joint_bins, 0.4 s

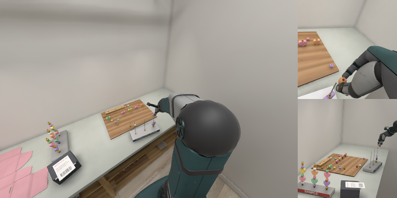R joints 23 -2 129 11 31, 503 -154 193, 25 23 -94, 68 -73 0, 5, tips 16 32 125, 16 60 126, 7 44 68. Torso joints 568. Base. Camera 19 135 717, 74 -35 -57, -43 -90 0

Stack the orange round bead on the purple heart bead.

124 132 127 124 127 0 128 128 128 128 128 128 128 128 128 128 128 128 128
